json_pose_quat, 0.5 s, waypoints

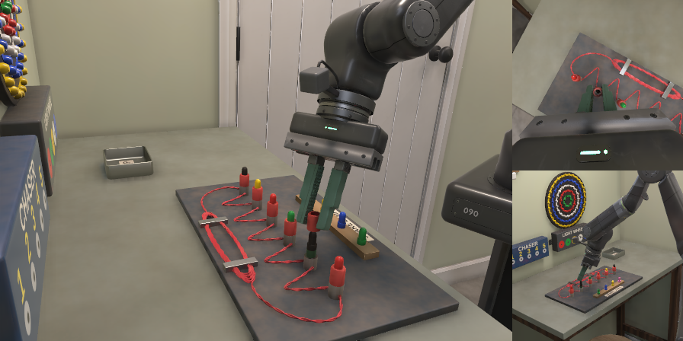R 605 -124 85, 42 9 -90, 20 -98 0, 16. Base. Camera 983 146 318, -66 -66 -36, -71 70 3
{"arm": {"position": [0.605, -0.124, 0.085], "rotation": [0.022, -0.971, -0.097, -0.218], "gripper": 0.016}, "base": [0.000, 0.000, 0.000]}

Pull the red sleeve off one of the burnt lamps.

{"arm": {"position": [0.576, -0.131, 0.081], "gripper": 0.000}}
